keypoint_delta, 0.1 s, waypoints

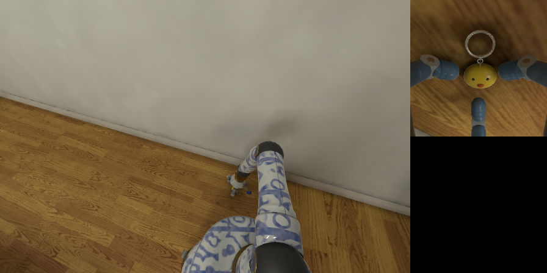R 186 1055 504, -7 99 8, -99 -6 -14, 48, tips 0 -32 133, 27 16 133, -28 16 133. Base. Head 2 48. Camera 1063, 0 74 67, 100 0 0

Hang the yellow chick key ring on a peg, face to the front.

R500500500504500500496500499t500500500i500500500m500500500 B500500500
